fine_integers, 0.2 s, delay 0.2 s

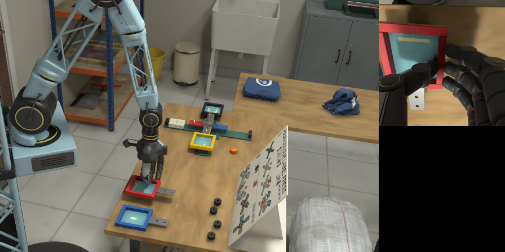R 435 -130 55, 0 0 -100, 58 81 0, 6, tips 0 -17 175, 30 12 177, 0 12 178, -30 11 178. Base. Camera -28 -1409 1117, 37 77 -52, 92 -39 7
43506,-12965,5515,-9648,-29888,-55,558,0,-1714,17497,3034,1234,17718,0,1174,17779,-3034,1130,17774,0,0,0

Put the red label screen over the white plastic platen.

49379,-4918,9504,-9520,-29940,-22,0,0,1231,15916,3034,-161,17068,0,-507,16998,-3034,-519,17072,1,0,-2
